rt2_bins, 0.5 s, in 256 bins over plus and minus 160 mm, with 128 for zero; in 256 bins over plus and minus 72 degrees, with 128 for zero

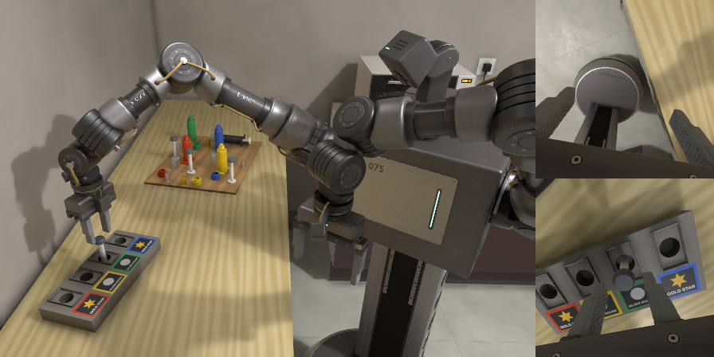R 510 -599 115, 1 1 -100, -98 -21 -1, 42. L 385 -45 214, 0 0 -100, 0 -100 0, 110. Base. Camera 949 213 742, -71 -50 -49, -58 81 1

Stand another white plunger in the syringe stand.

0 72 96 172 125 127 124 157 128 128 128 128 128 128 0 128 128 128
